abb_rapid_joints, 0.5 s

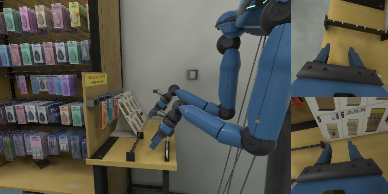R joints 20 -7 123 12 -74 161, 511 -325 138, 69 -3 -72, -1 -100 3, 52. L joints -44 1 106 -24 -81 -137, 463 -29 67, 58 1 -82, 0 -100 -1, 59. Torso joints 693. Base. Camera 384 719 410, 15 -98 -14, -99 -15 -2
T_ROB_R: MoveAbsJ [20.3,-6.7,123.0,12.5,-74.4,161.0], vmax, fine, tool0;
T_ROB_R: g_MoveTo 52.1;
T_ROB_L: MoveAbsJ [-44.1,0.5,106.0,-24.4,-81.0,-137.5], vmax, fine, tool0;
T_ROB_L: g_MoveTo 59.0;
Set_torso [693.2];
Set_base [0.0,0.0,0.0];

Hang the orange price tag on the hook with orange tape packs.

T_ROB_R: MoveAbsJ [21.8,-4.0,122.4,12.0,-85.4,160.9], vmax, fine, tool0;
T_ROB_L: MoveAbsJ [-44.0,0.4,105.8,-24.2,-80.5,-137.4], vmax, fine, tool0;
